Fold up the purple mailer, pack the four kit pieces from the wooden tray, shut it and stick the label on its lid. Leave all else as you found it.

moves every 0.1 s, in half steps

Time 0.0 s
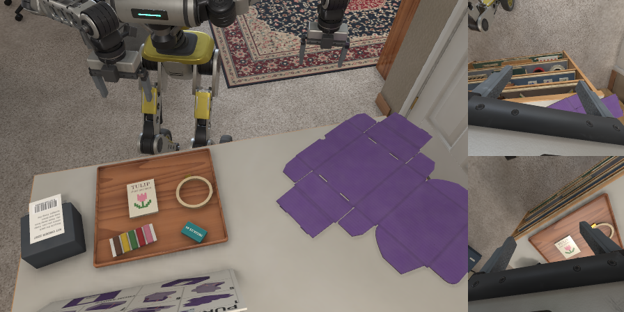C553 R426656410500600500599500485110e373613458 L564676467500600500599500486110e549628537

hold
R500494500 L500494500
R500480500e500482500 L500480500e500482500
R500464500e500464500 L500464500e500464500
R500454500e500454500 L500454500e500454500
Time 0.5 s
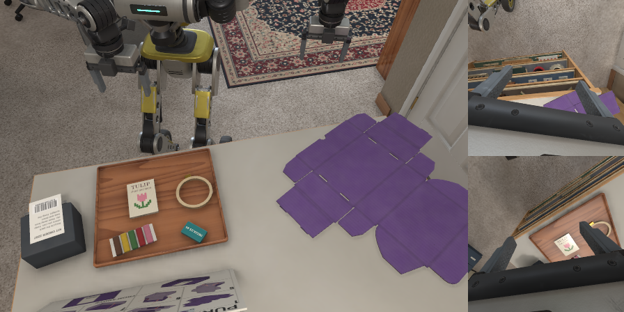C553 R426651410500600500599500486110e373609458 L564671467500600500599500486110e549624537

R500454500e500456500 L500454500e500456500
R500460500e500458500 L500462500e500458500
R500476500e497470500 L500476500e500468500
hold
hold
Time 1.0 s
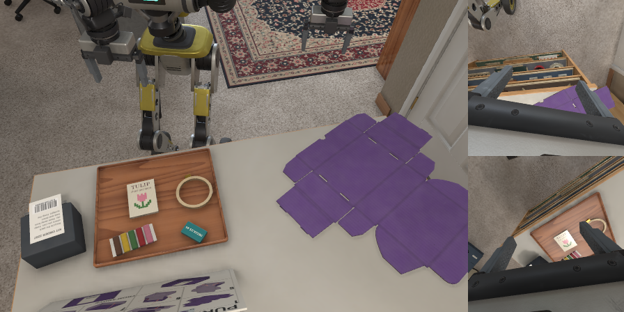C553 R426644410500600500599500486110e373600458 L564664467500600500599500486110e549615537

hold
hold
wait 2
L500502493499502498500
L499504483496506498500
L499504468494510495500
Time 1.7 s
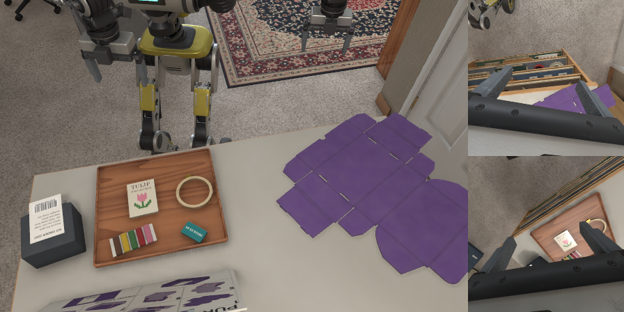C553 R426644410500600500599500486110e373601458 L564664465501600499599499484110e550616536

L499506456490516493500
L495508441486520491500
L491508429482524489500
L485508414479530486500e517510462
L475506401473536485500e516508458
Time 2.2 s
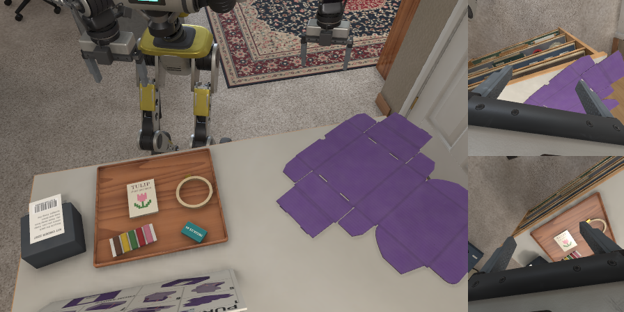C553 R426644410500600500599500486110e373601458 L562666448509598484593486465110e554619529

L464504389471540485500
L451500379466544485500
L435494371462550486500
L414486367456554485500
L392476368452558486500e511528432
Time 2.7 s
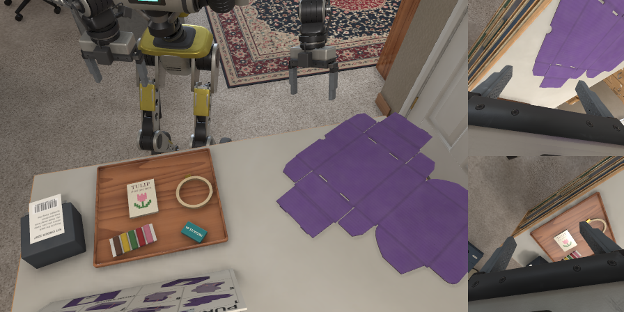C553 R426644410500600500599500486110e373601458 L547666416507586450568459439110e559625513

L370464372446562488500e507530430
L348452382442564489500e503538425
L330434396434566490500
L329414414423568485500
L351396433415564474500
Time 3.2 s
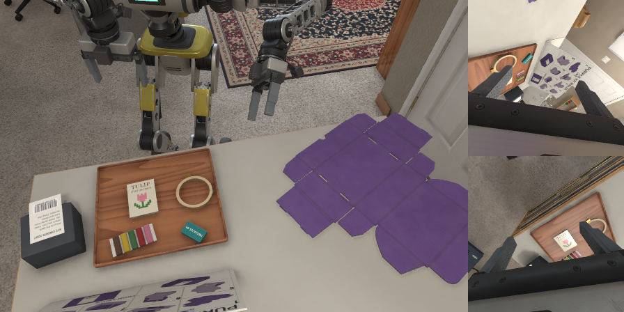C553 R426644410500600500599500486110e373601458 L506651386474548416523419447110e559636492

L388392452411554459500
Re500498500 L423394468410542448500e488514461
L438402482408532439500e491502469
L438410497409530433500e491498469
Re500502500 L427428513411530429500e490494470
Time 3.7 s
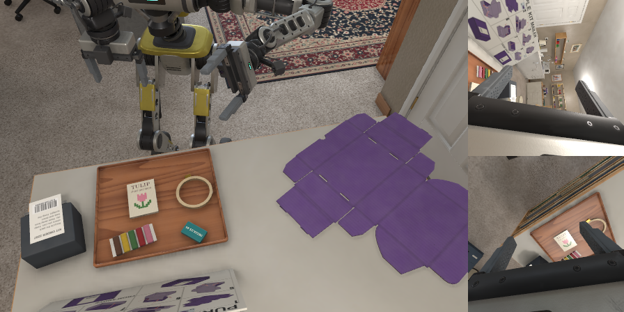C553 R426644410500600500599500486110e373600458 L483625378448496415467409524110e556641481

L421442525409528426500
L413460538409530423500
L414484548412530421500
L417504553413532418500
L424530553415532419500e486476475
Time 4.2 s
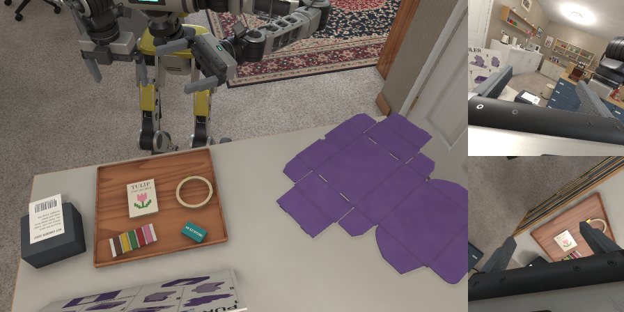C553 R426644410500600500599500486110e373601458 L461616389418485445445495584110e552637473

L438552550417534417500e485470477
L454568545421536417500e488470481
L472582536426536416500e485468481
L495590524431536416500e486464485
L517594512437536417500e486462488
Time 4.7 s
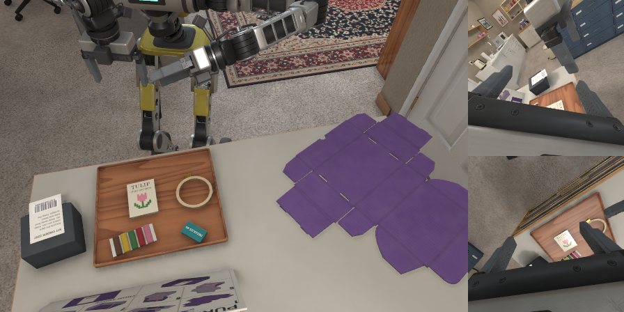C553 R426644410500600500599500485110e373601458 L451635400408527473504576565110e549629468

L538588501444536417500e487464490
L558580494451534419500e488462494
L572572486458530421500e489462498
L579560482466526425500e489464498
L581548484474522429500e488468497
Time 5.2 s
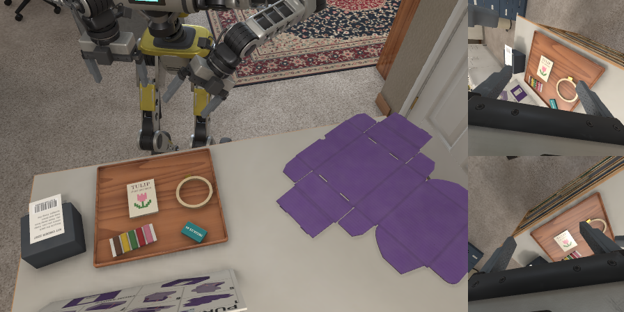C553 R426644410500600500599500486110e373601458 L466656397439575475573565519110e546619467

L575538486483516435500e485470494
L566532488488510441500e484474492
L554524489491506449500
L544518492495504456500
L535514493495502464500
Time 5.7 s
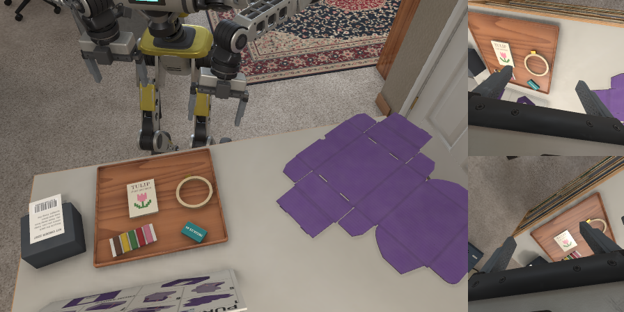C553 R426644410500600500599500486110e373601458 L483664394481593470598521504110e542613465

L528510494494500469500
L522504496495498476500
L516502495495498481500
L512502496496498485500
L506502498498500491500
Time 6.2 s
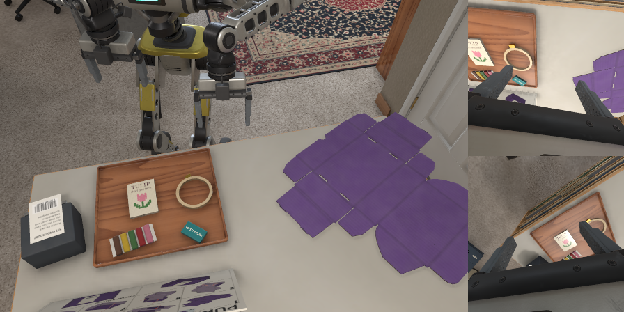C553 R426644410500600500599500486110e373601458 L489665393502594465600500505110e539609463

hold
hold
hold
R499500498497500500500 L500500500
R497502492494496499500
R496502485490494500500
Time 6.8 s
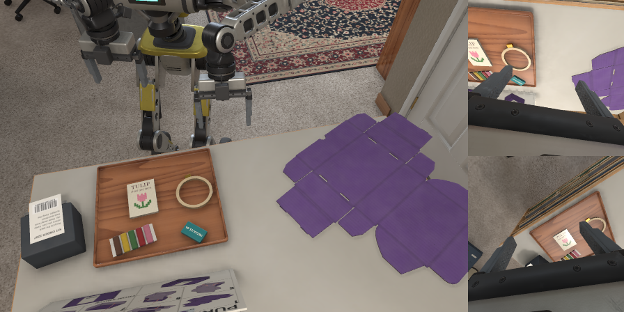C553 R426644409500600498599499487110e372601458 L489665393503594465600498504110e539609463

R493502478486490501500
R493502470478488501500
R492500466474484502500
R493496460470480503500
R493492455464474502500
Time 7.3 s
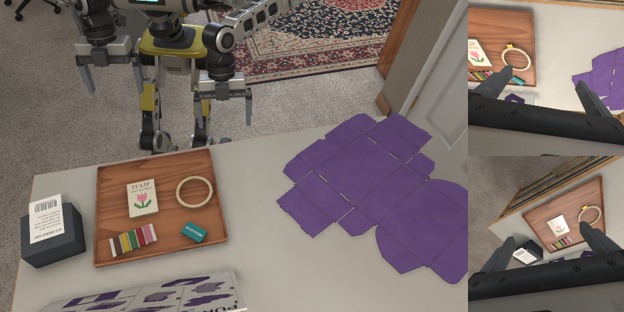C553 R424644401500598478600500500110e368600459 L489665393503594465600498504110e539609463

R495488451460470503500
R498480448456464505500e465504504
R503472448450460508500
R510462450447454510500
R516450455442450514500
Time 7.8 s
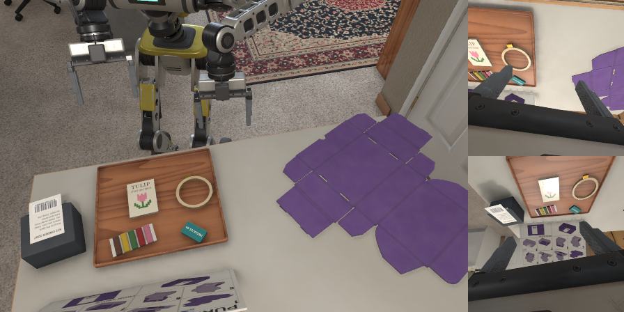C553 R424638388510580441594512532110e359600460 L489665393503594465600499504110e539609463

R524440462439446519500
R529432468435442524500
R535426476431440528500
R540422487428440534500
R547422499423440541500
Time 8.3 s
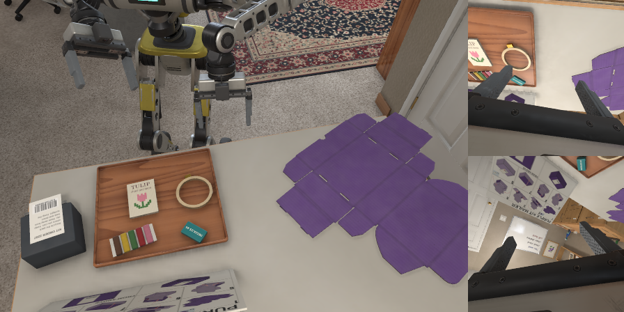C553 R432619380536540415559560553110e350600463 L489665393503594465600498504110e539609463

R551422511418440547500e477512503
R548432524416444554500e478514501
R548444536414446558500e481512502
R549458548410446563500e484510502
R546478558408448567500
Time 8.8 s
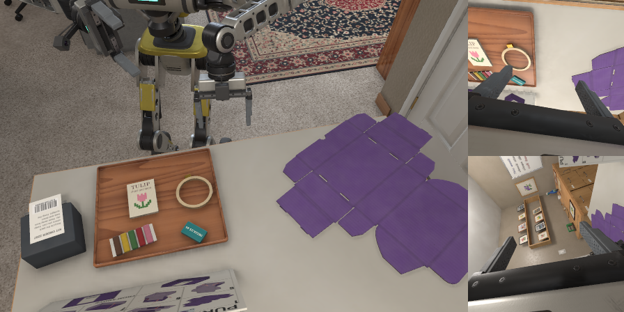C553 R446603388570503429496600501110e345602464 L489665393503594465600499504110e539609463

R540502565406450569500
R532526569408450570500
R522548569409450572500
R510568566409450572500
R496584561412450572500
